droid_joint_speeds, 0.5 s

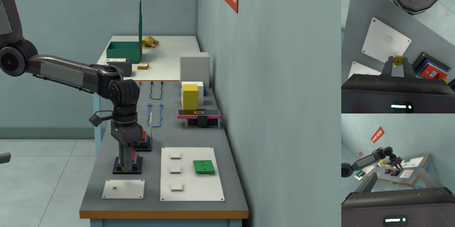R joints -46 69 -18 112 9 45 -124, 306 -184 249, 51 86 -7, 76 -49 -44, 110. L joints 6 6 -1 77 -40 -80 79, 461 212 53, 0 0 -100, -64 77 0, 25. Torso joints 930. Base. Camera 964 -1161 651, -25 92 -29, 96 26 0

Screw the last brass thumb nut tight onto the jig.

[0.00, 0.00, 0.00, 0.00, 0.00, 0.00, 0.00, 0.00, -0.22, -0.15, 0.41, 0.30, 0.63, -0.16, 0.64, 1.00, 0.000, 0.000, 0.000, 0.000]
